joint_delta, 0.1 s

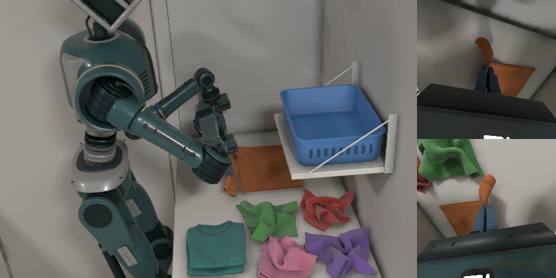R joints 55 20 -91 110 -140 91 4, 360 -17 855, 26 -1 -97, -96 5 -26, 3. L joints -2 1 16 119 6 -104 74, 375 305 852, 25 -2 -97, 97 -5 25, 4. Torso joints 466. Base. Camera 238 -1603 1845, 4 88 -48, 99 -8 -8

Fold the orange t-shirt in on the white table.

R471501494488520480496497 L469507493489494494507502
